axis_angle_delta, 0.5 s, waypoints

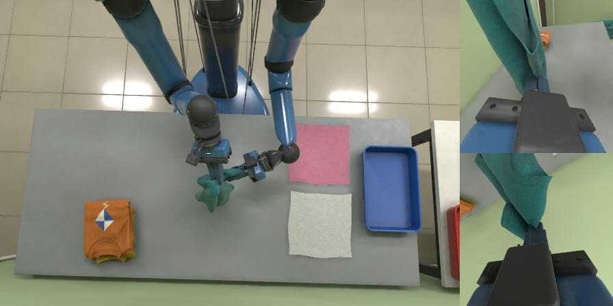R 503 27 456, 69 19 -70, 4 95 30, 4. L 470 59 209, 36 -89 -29, -90 -25 -36, 6. Base. Camera 600 58 1452, -17 0 -99, -3 100 1

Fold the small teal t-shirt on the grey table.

right position: 0.3 -1.5 0.0; rotation: 0.68 0.17 -0.72 8.2; gripper: 0.0
left position: 0.6 1.9 1.1; rotation: 0.95 -0.16 0.27 3.3; gripper: 0.4
base: 0.0 0.0 0.0
